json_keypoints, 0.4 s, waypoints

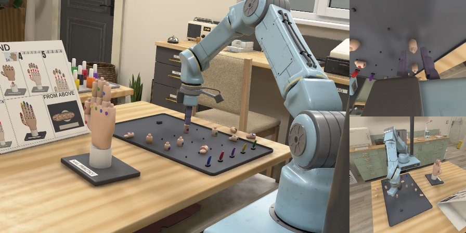R 602 -265 51, 0 0 -100, 68 -73 -1, 25. Base. Camera -269 901 466, 60 -75 -27, -76 -64 10
{"arm": {"points": [602.9, -266.0, 171.3, 587.1, -249.0, 51.5, 617.8, -282.0, 51.2]}, "base": [0.0, 0.0, 0.000]}

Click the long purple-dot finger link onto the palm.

{"arm": {"points": [605.9, -268.7, 152.4, 590.1, -251.9, 32.5, 620.8, -284.4, 32.3]}, "base": [0.0, -0.1, 0.000]}
